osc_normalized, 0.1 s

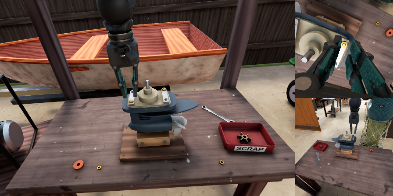R 657 -169 290, 0 0 -100, -31 95 0, 20. Base. Camera 236 -330 553, 80 20 -56, 20 -98 -7

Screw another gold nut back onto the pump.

[-0.002, -0.048, 0.088, -0.001, -0.002, 0.130, 0.21, 0.000, 0.000, 0.000]
